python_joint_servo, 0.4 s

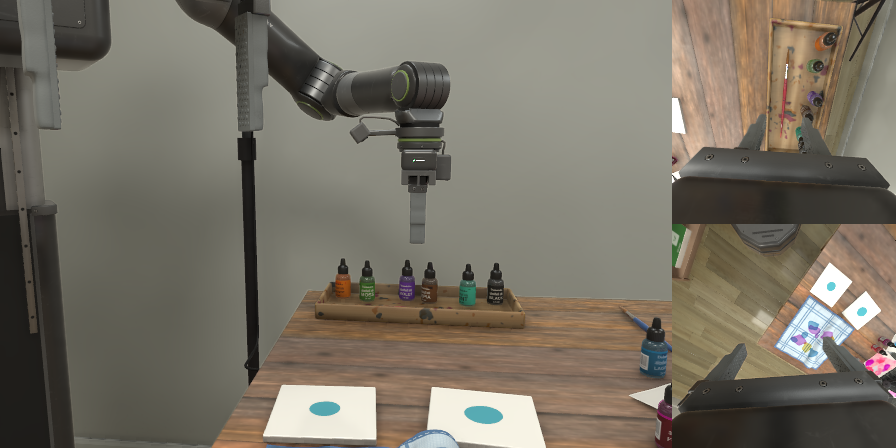R joints 61 -21 56 -5 -114 29, 596 70 281, 0 0 -100, 0 100 0, 110. L joints -8 56 101 55 -89 54, 356 508 129, 0 0 -100, -73 68 0, 50. Torso joints 813. Camera 932 -27 263, -82 55 -15, 56 83 0
right.servo_j([1.058, -0.372, 0.979, -0.083, -1.986, 0.502])
right.gripper.move(0.110)
left.servo_j([-0.134, 0.979, 1.765, 0.968, -1.548, 0.948])
left.gripper.move(0.050)
torso.move(0.813)

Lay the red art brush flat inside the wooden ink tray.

finish()
